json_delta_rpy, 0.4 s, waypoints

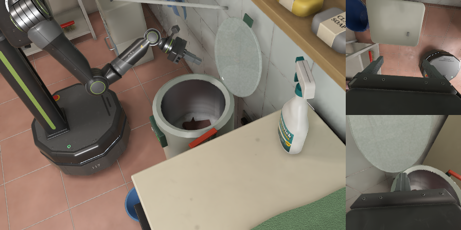R 606 -396 718, 66 -55 -51, -55 -82 18, 0. L 394 564 769, 0 0 -100, 0 -100 0, 110. Camera 239 -1318 1696, 14 59 -80, 91 -39 -13

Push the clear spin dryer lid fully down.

{"right": {"position": {"x": 49.6, "y": 61.7, "z": -5.9}, "rotation": {"roll": -20.2, "pitch": -17.3, "yaw": 4.2}}, "left": {"position": {"x": 0.0, "y": -0.4, "z": 0.3}, "rotation": {"roll": 0.1, "pitch": -0.1, "yaw": 0.0}}}
